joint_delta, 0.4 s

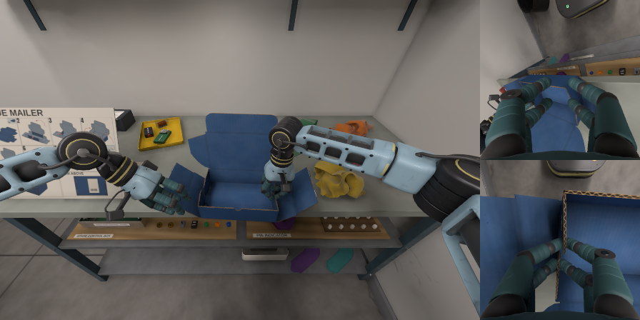R joints 90 31 -92 88 -90 88 146, 511 -111 872, 0 0 -100, -2 100 0, 0, tips 19 -1 128, 19 13 130, -19 4 128, -19 -10 130. L joints 99 74 -95 122 -64 64 114, 412 158 947, 5 -57 -82, 34 78 -53, 24, tips 19 20 131, 19 -20 131, -19 -20 131, -19 20 131. Torso joints 619. Base. Camera 138 1 1329, 76 0 -65, 0 -100 0

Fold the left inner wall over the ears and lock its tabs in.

R499498499497500499499500t500510494i500490496m500488494r500511495 L451475494201655615302501t499501500i500500500m500500500r500500500 T501 B500500500
